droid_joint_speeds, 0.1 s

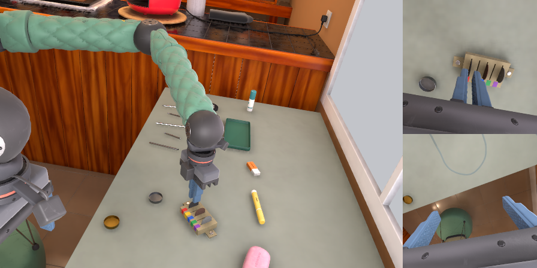R joints 110 63 -96 105 -79 98 -137, 732 -404 1024, 0 0 -100, 0 -100 0, 110. L joints 96 21 -101 79 96 -82 105, 896 1 839, 0 0 -100, 74 -68 0, 9. Torso joints 520. Camera 1005 -635 1431, -15 84 -53, 96 25 12

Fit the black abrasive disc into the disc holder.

[0.00, 0.00, 0.00, -0.01, 0.00, 0.00, 0.00, 0.00, -0.02, 0.00, 0.00, -0.02, -0.01, 0.01, -0.01, 0.91, -0.001]
